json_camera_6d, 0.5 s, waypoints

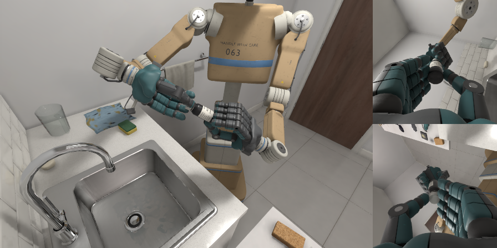R -4 -69 608, 87 43 24, -29 6 96, 19, tips 0 -28 180, 43 18 183, 14 18 183, -14 18 183, -43 18 183. L 103 -17 633, -86 -47 -21, -45 50 74, 31, tips 0 34 180, 43 -24 183, 14 -24 183, -14 -24 183, -43 -24 183. Camera 673, 2 -78 -62
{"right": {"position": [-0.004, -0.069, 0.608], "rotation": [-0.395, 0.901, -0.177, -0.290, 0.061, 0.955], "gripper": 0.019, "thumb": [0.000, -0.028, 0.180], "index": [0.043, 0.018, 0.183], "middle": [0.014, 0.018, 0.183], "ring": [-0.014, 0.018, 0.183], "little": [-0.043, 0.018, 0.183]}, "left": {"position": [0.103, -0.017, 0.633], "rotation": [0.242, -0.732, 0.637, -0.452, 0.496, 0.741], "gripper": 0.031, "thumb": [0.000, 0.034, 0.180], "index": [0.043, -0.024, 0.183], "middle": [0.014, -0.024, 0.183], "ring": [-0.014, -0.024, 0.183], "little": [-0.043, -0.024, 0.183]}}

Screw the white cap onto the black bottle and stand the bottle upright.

{"right": {"position": [-0.015, -0.074, 0.606], "rotation": [-0.398, 0.902, -0.168, -0.289, 0.051, 0.956], "gripper": 0.004, "thumb": [0.000, -0.011, 0.175], "index": [0.043, 0.010, 0.181], "middle": [0.014, 0.010, 0.181], "ring": [-0.014, 0.009, 0.181], "little": [-0.043, 0.010, 0.181]}, "left": {"position": [0.103, -0.017, 0.633], "rotation": [0.240, -0.728, 0.642, -0.454, 0.500, 0.737], "gripper": 0.048, "thumb": [0.000, 0.043, 0.180], "index": [0.043, -0.037, 0.184], "middle": [0.014, -0.036, 0.184], "ring": [-0.014, -0.036, 0.184], "little": [-0.043, -0.036, 0.184]}}
